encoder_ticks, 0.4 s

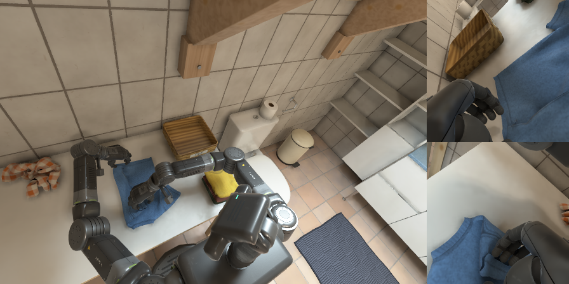R joints 80 10 -88 94 78 -57 -4, 393 135 40, -1 -5 -100, 6 100 -5, 36, tips 15 21 124, 21 72 125, 4 72 125, -12 73 122, -28 75 109. L joints 66 22 -35 54 78 -86 -73, 619 168 58, 11 -5 -99, -6 100 -6, 36, tips 15 -21 124, 21 -72 125, 4 -73 125, -12 -73 122, -28 -75 109. Torso joints 248. Base. Camera 30 235 994, 45 -47 -76, -48 -84 23
2955,2158,1052,3115,2930,1400,2005,36,15,21,124,21,72,125,4,72,125,-12,73,122,-28,75,109,2797,2295,1655,2662,2941,1067,1219,36,15,-21,124,21,-72,125,4,-73,125,-12,-73,122,-28,-75,109,248,0,0,2048

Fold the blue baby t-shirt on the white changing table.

2981,2134,1038,3096,2944,1342,2011,36,15,21,124,21,72,125,4,72,125,-12,73,122,-28,75,109,2798,2294,1658,2679,2941,1068,1244,36,15,-21,124,21,-72,125,4,-72,125,-12,-73,122,-27,-75,109,248,0,0,2048
